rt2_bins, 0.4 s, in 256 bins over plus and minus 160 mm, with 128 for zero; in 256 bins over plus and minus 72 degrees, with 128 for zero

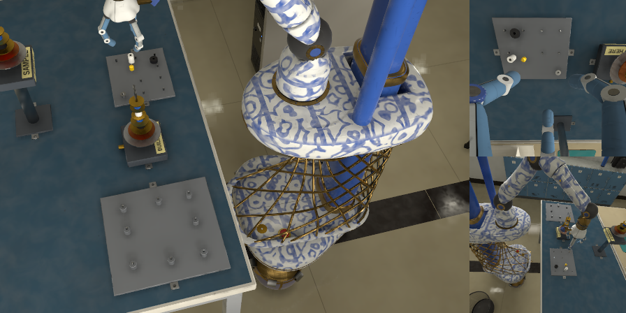R 504 -198 994, 0 1 -100, 48 88 1, 70, tips 0 -50 147, 35 20 147, -33 19 147. Base. Camera 519 946 2028, -16 -55 -82, -97 24 3

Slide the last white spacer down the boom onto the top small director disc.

0 126 70 78 128 128 128 189 128 140 128 120 123 128 135 124 128 128 128 128
